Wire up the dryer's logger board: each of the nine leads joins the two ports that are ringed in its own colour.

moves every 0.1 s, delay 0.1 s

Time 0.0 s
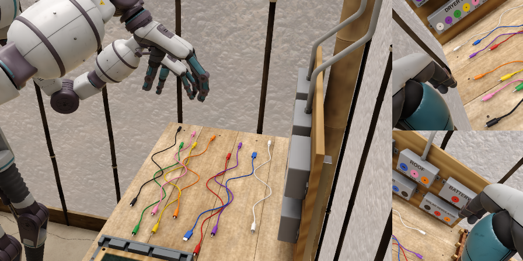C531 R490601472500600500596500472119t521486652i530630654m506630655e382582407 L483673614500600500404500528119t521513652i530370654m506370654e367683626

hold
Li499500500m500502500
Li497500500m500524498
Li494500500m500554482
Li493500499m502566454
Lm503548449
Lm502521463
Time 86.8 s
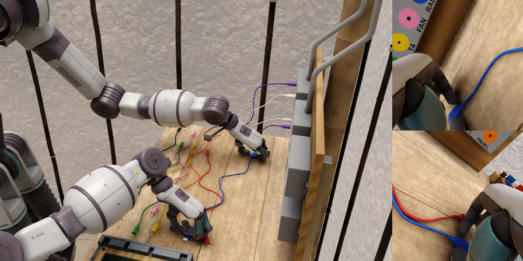C531 R498714458500599484590493457012t524536632i526582635m509555593e395663393 L560712559528590535414507550013t523465633i526418635m508446593e419674599

Rt501494503 Lt504503503
L501505499
Ri500501500
Rt500500501i500497500 Lt501498501i500503500
Rt501502501i501495500 Lt501496500i501505500
L501504500t501496500
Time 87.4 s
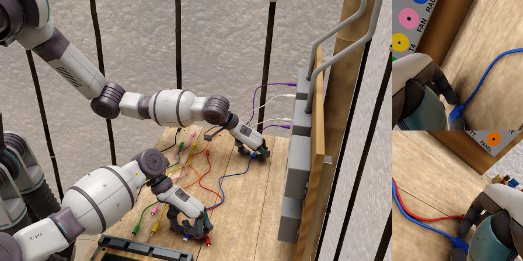C531 R498714458501599484591493459012t524536633i526581635m509555593e395662393 L559712559527590535414507550012t523465633i526419635m508446593e419674599

Rt501503501i501495500 Li501505500
Ri500495500 L501504500i500505500
Ri500495500 Lt500498500i500505500
Rt500503500i500495500 Li500505500
Rt501499500i500500501 Lt500497500
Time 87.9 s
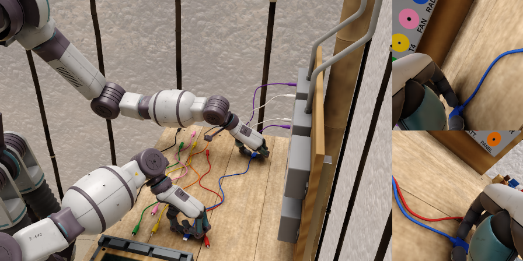C531 R498714459501599484591493459006t524538633i527573635m509555593e395662393 L560712559528589535414508550005t524461633i527425635m508446593e419674598

Rt501505498i501495498m500499498 Lt500497500i500505500
Rt502512495i502490494m500499496 Lt501498499i501503499
Rt502517493i503485492 Lt502492496i502509496m501500497
Rm500500496 Lt502486493i503514492m501501496
Rt502517493i503484492m500500496 Lt502484493i503515492
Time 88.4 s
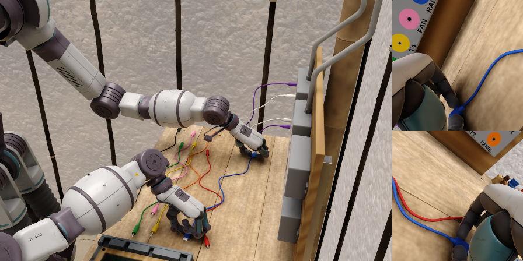C531 R498714458501599484591493459003t524540632i527572634m509554589e395662393 L560712559528589535414508550002t524459632i527427635m509446591e419674598

Rt503517493m500500496 Lt502483493i503517492m500500496
Rm500500496 Lm500500496
Lt502484492i501517491m500500496
Rm500500496 Lm500500496
hold
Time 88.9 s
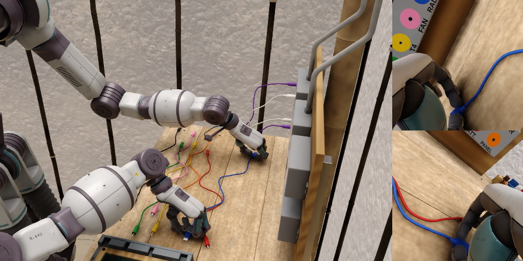C531 R498714459501599484591492459003t524540633i527572635m509554583e395662393 L560711559528589535414508550001t523459633i528427635m509446585e419674598

Lt505483491m500500496
Rm500501498
L500504501i503516491m500499497
R500503500
R499500500499500497500 L500500501
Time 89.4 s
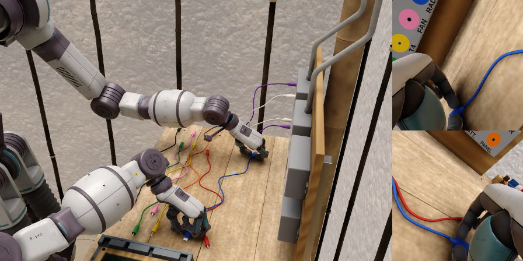C531 R498714459501599484591492459003t524540633i527572635m509555579e395662393 L560711559528589535414508550002t522459633i527427635m509445580e419674598

R499494500497500491500 L500495501m500499499
R495487502496500484500 L501488501
R489481504495500481500t503516493i503485492m500501499e483500492 L501481500t503486493i502513493m500499499
R483481505496500484500t503516492i503485491e484499492 L499479500t502490496i501509496m500499498
R483483504t503517492i503484490e490498494 L499482500t502492497i501507497
